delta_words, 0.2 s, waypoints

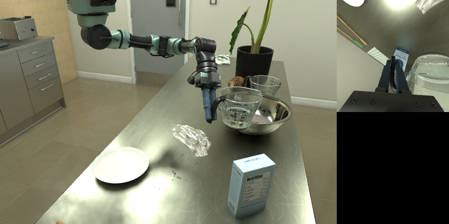R 134 388 708, 4 73 -68, 87 31 38, 12. Camera 600, 0 47 88, 100 0 0

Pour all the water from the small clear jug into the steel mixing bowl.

R right 35 down 3 away 28 ccw 9 close 12
